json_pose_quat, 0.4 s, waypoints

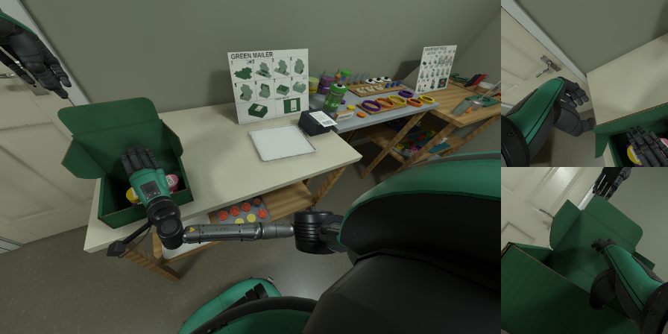R 534 62 69, 80 10 -59, 58 6 81, 96, tips 15 -37 105, 22 130 107, 4 131 108, -13 131 105, -31 125 83. L 626 114 308, 1 -8 -100, -100 -7 0, 35, tips 15 -22 124, 21 -72 125, 4 -72 125, -12 -73 121, -28 -75 109. Base. Head -30 42. Camera 130 -42 484, 55 -37 -75, -50 -87 7
{"right": {"position": [0.534, 0.062, 0.069], "rotation": [0.298, 0.593, 0.665, 0.342], "gripper": 0.096, "thumb": [0.015, -0.037, 0.105], "index": [0.022, 0.130, 0.107], "middle": [0.004, 0.131, 0.108], "ring": [-0.013, 0.131, 0.105], "little": [-0.031, 0.125, 0.083]}, "left": {"position": [0.626, 0.114, 0.308], "rotation": [0.027, 0.731, -0.681, 0.029], "gripper": 0.035, "thumb": [0.015, -0.022, 0.124], "index": [0.021, -0.072, 0.125], "middle": [0.004, -0.072, 0.125], "ring": [-0.012, -0.073, 0.121], "little": [-0.028, -0.075, 0.109]}, "base": [0.000, 0.000, 0.000], "head": [-0.524, 0.734]}

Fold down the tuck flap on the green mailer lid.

{"right": {"position": [0.534, 0.061, 0.067], "rotation": [0.300, 0.591, 0.666, 0.343], "thumb": [0.014, -0.041, 0.101]}, "left": {"position": [0.649, 0.087, 0.310], "rotation": [-0.008, 0.732, -0.681, 0.000]}}
